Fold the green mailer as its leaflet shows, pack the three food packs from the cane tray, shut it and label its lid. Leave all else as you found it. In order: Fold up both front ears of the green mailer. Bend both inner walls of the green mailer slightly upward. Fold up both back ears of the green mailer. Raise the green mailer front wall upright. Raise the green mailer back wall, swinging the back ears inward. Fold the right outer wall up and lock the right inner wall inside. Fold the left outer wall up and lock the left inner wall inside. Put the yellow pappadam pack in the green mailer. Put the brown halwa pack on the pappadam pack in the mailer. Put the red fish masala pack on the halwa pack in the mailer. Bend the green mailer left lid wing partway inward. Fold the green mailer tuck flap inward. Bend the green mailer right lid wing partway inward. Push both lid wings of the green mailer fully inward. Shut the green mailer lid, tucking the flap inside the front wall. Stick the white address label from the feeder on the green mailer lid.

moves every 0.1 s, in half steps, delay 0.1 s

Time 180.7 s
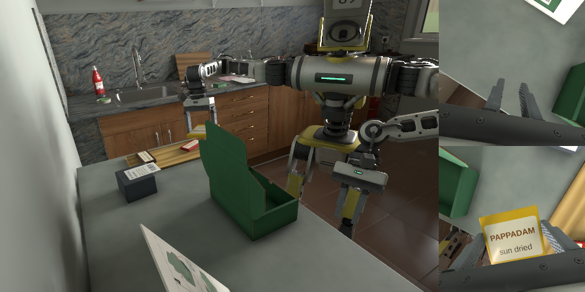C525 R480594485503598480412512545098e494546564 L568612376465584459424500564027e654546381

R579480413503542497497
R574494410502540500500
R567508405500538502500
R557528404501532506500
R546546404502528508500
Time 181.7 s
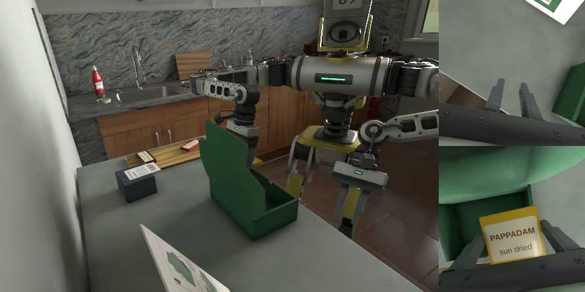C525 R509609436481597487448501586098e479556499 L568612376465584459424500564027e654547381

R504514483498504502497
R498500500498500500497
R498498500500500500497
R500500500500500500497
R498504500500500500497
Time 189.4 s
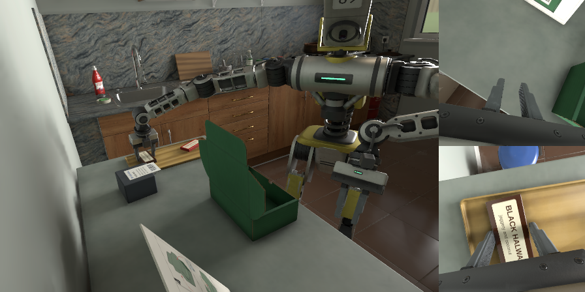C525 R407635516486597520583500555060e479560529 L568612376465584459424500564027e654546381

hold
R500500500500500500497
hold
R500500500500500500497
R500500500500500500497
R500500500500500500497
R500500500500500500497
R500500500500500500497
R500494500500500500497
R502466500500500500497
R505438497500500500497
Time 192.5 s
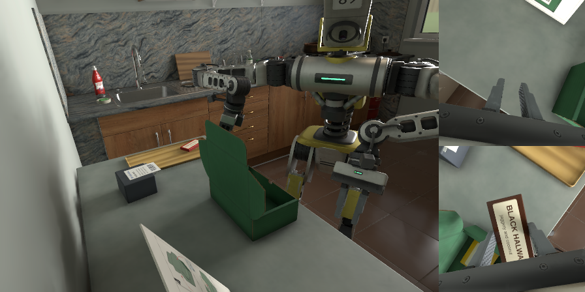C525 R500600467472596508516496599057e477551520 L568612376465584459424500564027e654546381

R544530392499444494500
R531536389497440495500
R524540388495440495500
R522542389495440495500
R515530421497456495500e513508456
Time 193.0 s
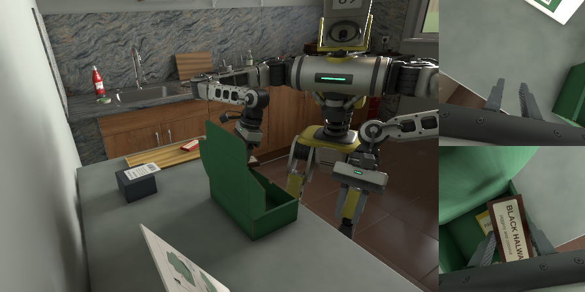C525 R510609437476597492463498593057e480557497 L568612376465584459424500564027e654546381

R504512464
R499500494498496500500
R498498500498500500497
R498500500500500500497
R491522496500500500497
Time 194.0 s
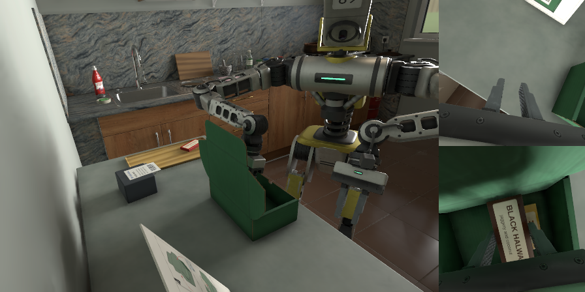C525 R509628429479597488450500587057e482565495 L568612376465584459424500564027e654546381

R500522500
R500510502
hold
R500500500
hold
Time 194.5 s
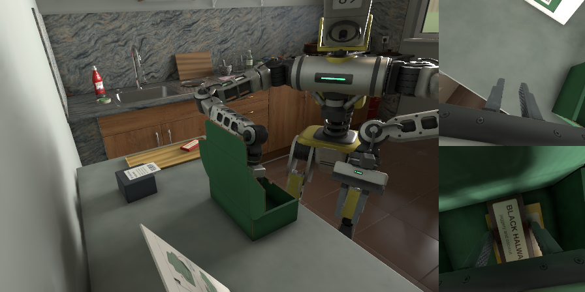C525 R509632429479597488450500587068e482566495 L568612376465584459424500564027e654546381

hold
R500466500e494480501
R500430502e490462502
R504408507
R504406520500498500500
R485414542498490502500
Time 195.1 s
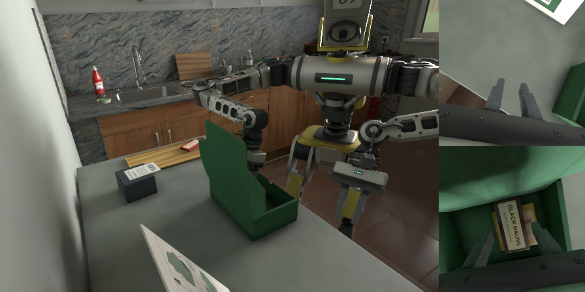C525 R509614431479597488450500586068e480558497 L568612376465584459424500564027e654546381

R461426566499484504503
R446434580501482504500
R442440580501480504500
R442446582499480504500
R443452586499482504500
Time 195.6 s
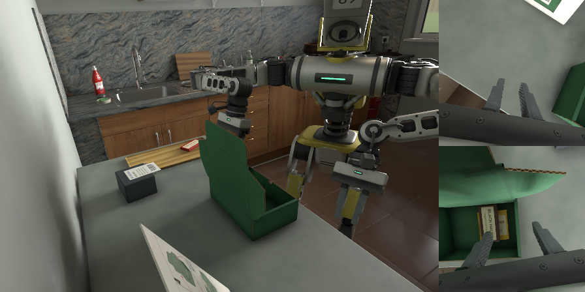C525 R496597451478596483436499577071e477550525 L568612376465584459424500565027e654546381

R445464592501484504500
R446476598500484502503
R449490601500486502500
R450502605502490500500
R454514606502490500500e580500613
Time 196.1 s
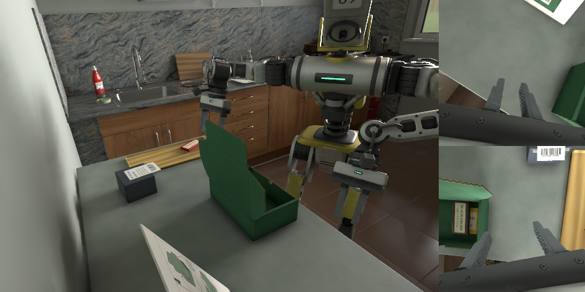C525 R482591477479596479426498567074e491546560 L568612376465584459424500565027e654546381

R456522606502492500500
R460528605502492500500
R460534605502494498503
R461540603502496498500e580500554
R463542602504496499500
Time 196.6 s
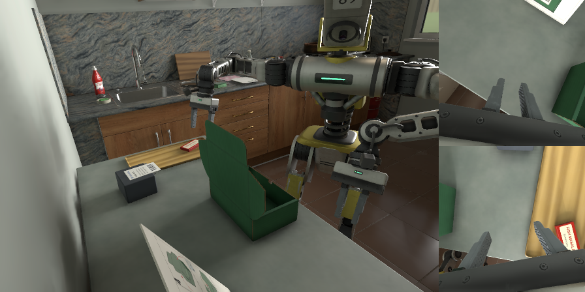C525 R471599505482596479422499563077e514546581 L568612376465584459424500565027e654546381

R465544602504494499500
R466544604502494498500
R465544602502496498500e543508519
R465544602502496498503
R465546600502496498500
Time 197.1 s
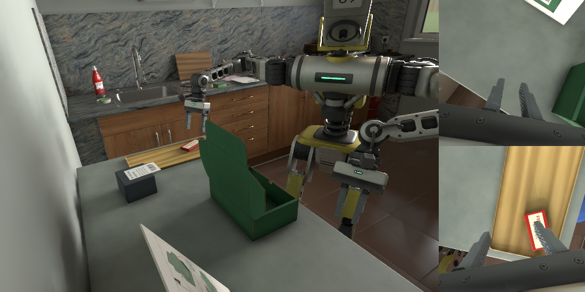C525 R462611533485597479419500559080e527547587 L568612376465584459424500564027e654546381

R468542595502496498500
R480526560
hold
R500500500502500502500
hold
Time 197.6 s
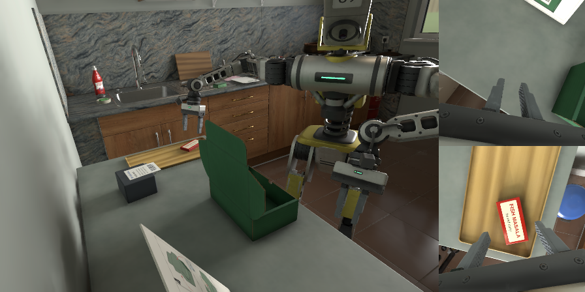C525 R458617546486597480418500558080e529547588 L568612376465584459424500564027e654546381

hold
R497530495
R492560492e480522492
R492564492
R497552495
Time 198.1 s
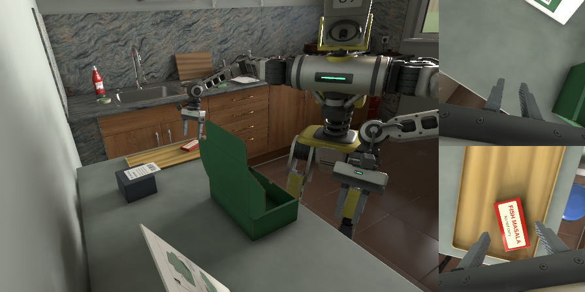C525 R456627545486597480418500558080e525551586 L568612376465584459424500564027e654546381

R500544498
R500536498
R498520500
R500506500
hold
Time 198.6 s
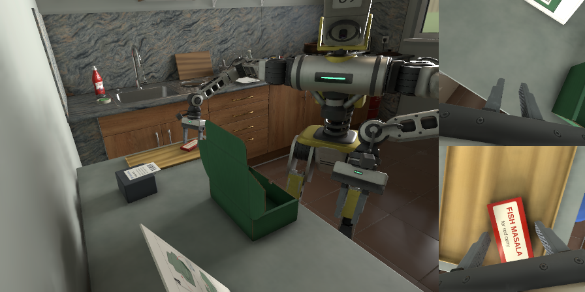C525 R456635544486597480418500558080e523552585 L568612376465584459424500564027e654546381

R500500500500500500497
R500500502500500500497
R500500500500500500497
hold
R500500500500500500497
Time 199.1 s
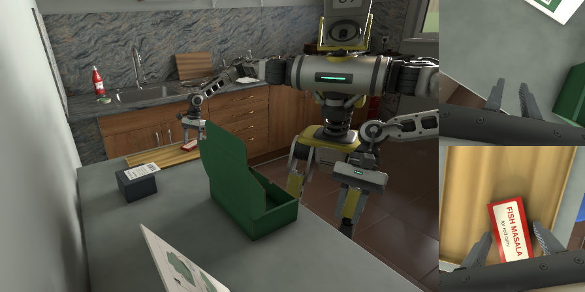C525 R456635544486597480418500558074e523552585 L568612376465584459424500564027e654546381

hold
R500500500500500500497
hold
R500500500500500500497
hold
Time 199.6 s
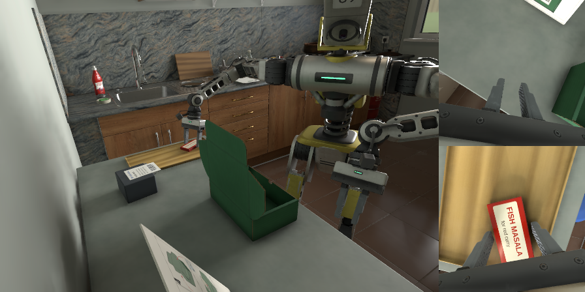C525 R456635544486597480418500558065e523552585 L568612376465584459424500564027e654546381

R500500500500500500497
hold
R500500500500500500497
hold
R500500500500500500497
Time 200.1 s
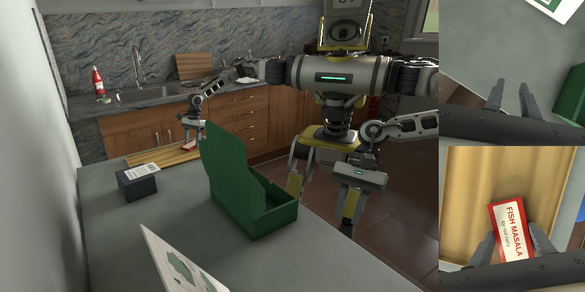C525 R456635544485597480418500558059e523552585 L568612376465584459424500564027e654546381

hold
R500500500500500500497
hold
R500500500500500500497
R500500500500500500497
R500500500500500500497
R500500500500500500497
R500500500500500500497
R500494500500500500497
R502466500500500498497
R505436493499502496497
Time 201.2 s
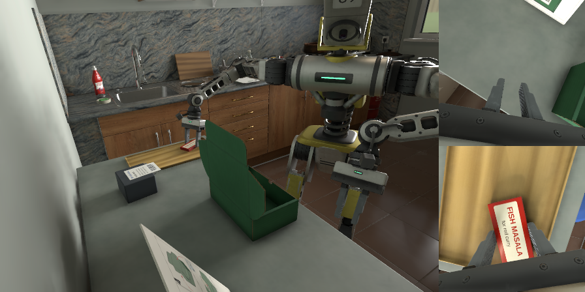C525 R456633545486597480418500558056e524551586 L568612376465584459424500564027e654546381

R520422469497510488497e507482505
R535424443494518481497e498486500
R547430424492524473497e487490497
R554434412491528467497e478492493
R558436409488530466497
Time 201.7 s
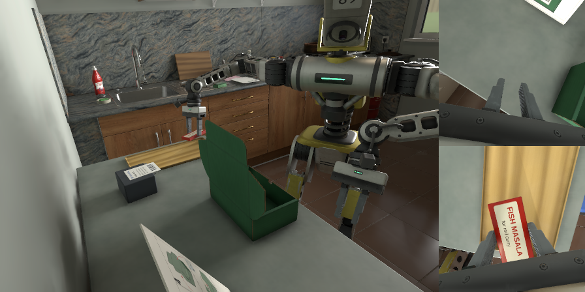C525 R464614532498597477429515569056e522547585 L568612376465584459424500564027e654546381

R555436408489530468497
R555440408491528469497
R557444404492526471497
R556452402492524475497e460506476
R553462398494522481497
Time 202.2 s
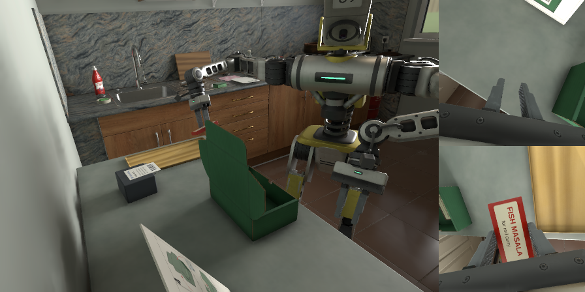C525 R480598506518592466456538582056e513546581 L568612376465584459424500564027e654546381

R552474394498518490497
R552484394501514496497
R548498395505510503497
R544508394506506509497
R542520394507500515500
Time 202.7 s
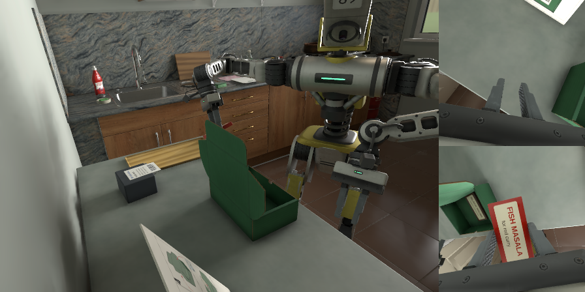C525 R493593478518592465469538587056e495546565 L568612376465584459424500564027e654546381

R541530397511496520497
R537538400514494526497
R535542400514494528497e440514339
R535544400515492530497e460512331
R533542400515490530497
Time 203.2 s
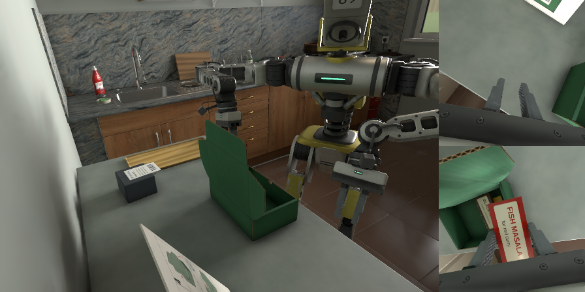C525 R504603451499597477459520589056e477550526 L568612376465584459424500564027e654546381

R536544402517490529497
R533542409514492528497
R522526442508496517497
R508508480503498505497
hold
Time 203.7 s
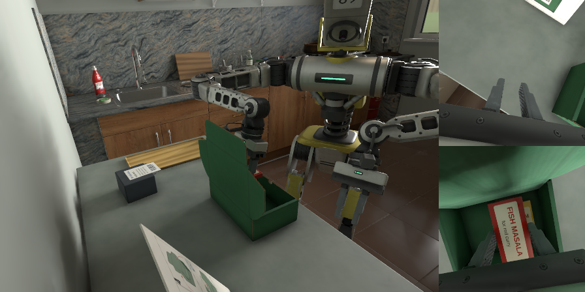C525 R511612430479597488451500587056e480554495 L568612376465584459424500564027e654546381

hold
R493524495
R486550493
R489564496
R496560499
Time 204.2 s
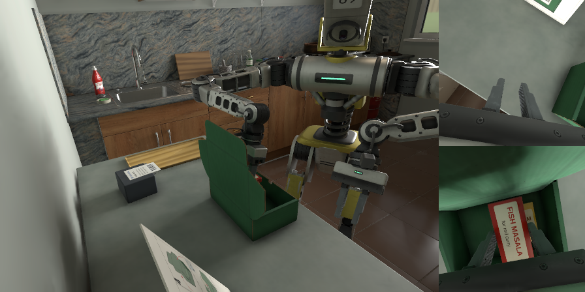C525 R509619429479597488451500587056e481558495 L568612376465584459424500564027e654546381

R500546500e503516497
R500530500500500500512e502506498
R500514500
hold
hold
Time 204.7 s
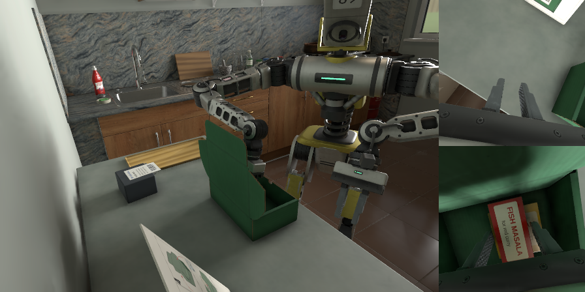C525 R509628429479597488450500587068e481560494 L568612376465584459424500564027e654546381

hold
R500468500 L503492493500514502500
R502434502 L505484487503530503500
R513414503497502497500 L507480486503536505500
R526412507494506491500 L507480486501536506500
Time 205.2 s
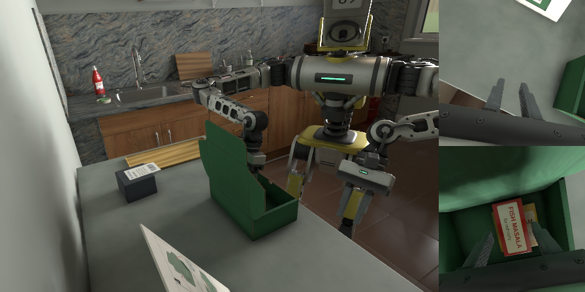C525 R510616429480597487451501587068e480556495 L568610374457584467436497577027e661545383

R539406502487516476500e492464518 L507480486501536504500
R548400495480524464500 L507480484503538503500
R551398491476528456500 L507480486503538505500
R551398491476530454500 L507480486501536506500e527490510
R547398490477530454500 L509482486501536504500e520494508
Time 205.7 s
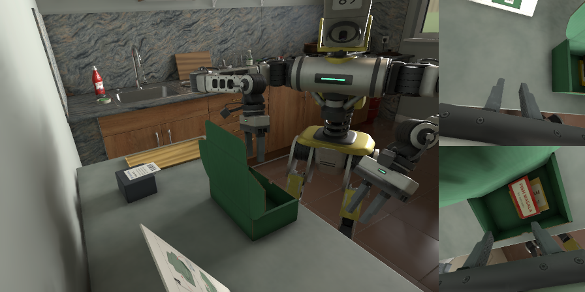C525 R522590428507595471475530592068e478549503 L570604371444582485465493593027e671543386

R540400485477528452500 L509480486501536504500e516496507
R529406481479528449500 L510482488501536504500
R516414478482526449500 L508480488501538506500
R496424472486524448500 L510480488503538505500
R478438466490522445500 L512482487503538503500
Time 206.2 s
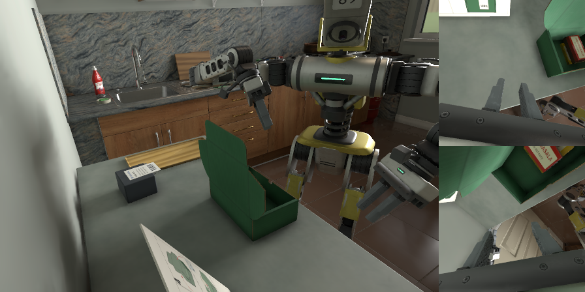C525 R528565423537578450517547586068e477548511 L573599367439579506498491600027e674544387

R454452461493520442500 L510482488501538504500
R436464459497516441500 L510482488501536506500
R425472455499512441500 L510480488503536505500
R427476457498510445500 L510482490503534503500
R453486472499506466500 L507488492500522502500
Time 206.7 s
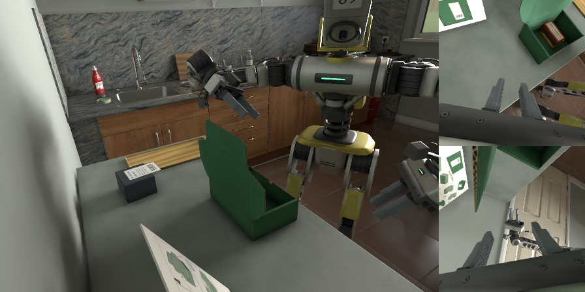C525 R512555412564548440551530580068e477555512 L576594363442576528531489594027e669547385

R484496491499504488500
R502498500
hold
B500500499
B500500490
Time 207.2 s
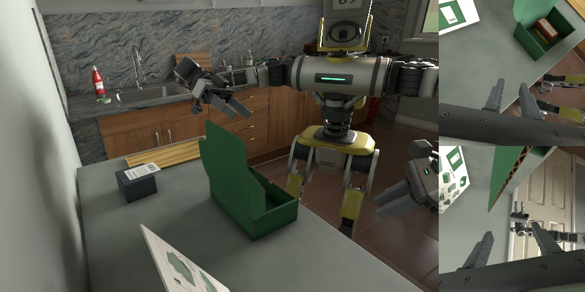C525 R510554411566545439555528579068e477556512 L576593363442576530535489593027e668547385

B500500475
R498500502 B500500458
R497500503 L496500501 B500500445
B500500436
L498500500 B500500433
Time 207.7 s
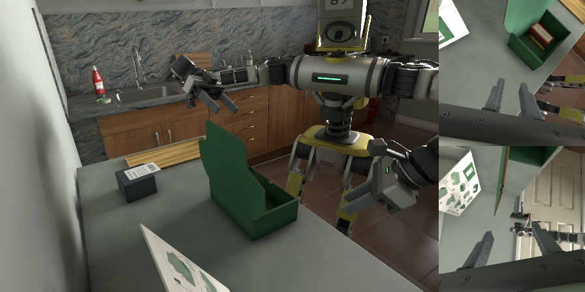C525 R497554427555545429567528569068e481556532 L555593369448576539549489586027e649547376

R500500502 B500500436
B500500444
B500500457
R502500498 L502500500 B500500474
hold
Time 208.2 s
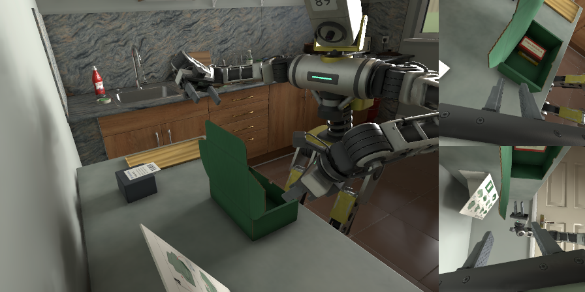C525 R486554449541545420578528556068e490556554 L532593381456576548564489576027e626547370

R501500496 L503500497
hold
hold
hold
R481518506497506484497 L513508466501506504503
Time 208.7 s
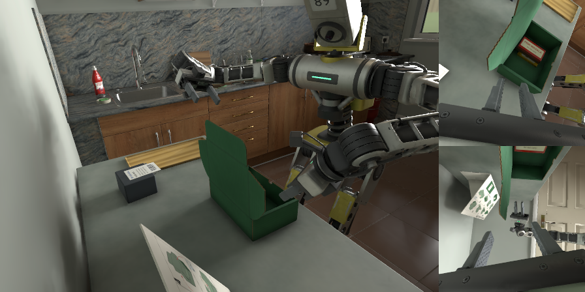C525 R486554448541545420578528556068e490556554 L532593381456576548564489576027e627547370

R463534510493514469497 L520514434500514510505
R463544500494514464497 L498516435499526513500
R480544486495508468497 L467512460499536515500
R501544467497504470497 L437508493499540513500
R517542455500500473497 L428504516498538511500
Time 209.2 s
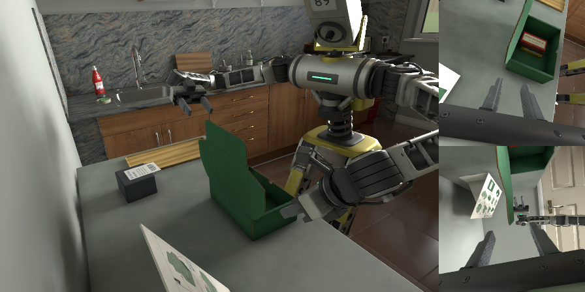C525 R481565446544529415588506548061e491564554 L528596369461571558582497557032e612552371

R515526468501498485497 L451500519499524506500
R506510490501498496497 L481500508
R502498500500500500497
R500498500500500500497
R498500500500500500497 L500500498
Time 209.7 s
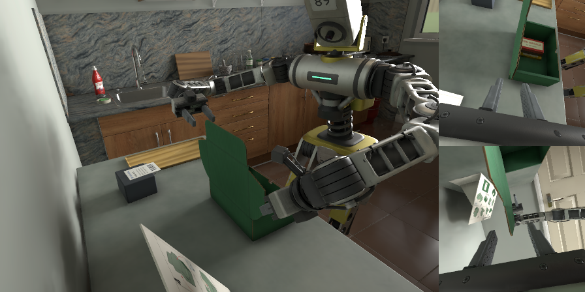C525 R482568442547526416587500549053e491567550 L522596372466571562588500548032e602553374

R500500500500500500497
R500500502500500500497
R500500500500500500497
R500500500500500502497
R500500500500500502497
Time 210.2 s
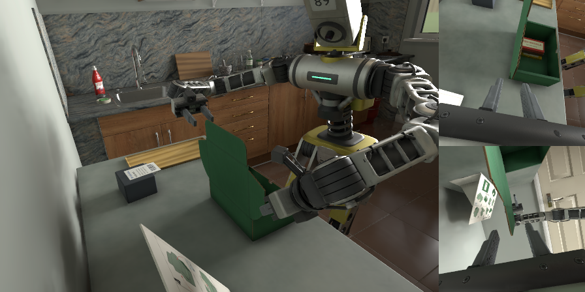C525 R482568442547526416587500549046e491567550 L522596371466571562587500548032e602553374

R500500500500500500497
R500500500500500500497
R500500500500500500497
R500500500500500500497
R505502493500500500496 L494506511
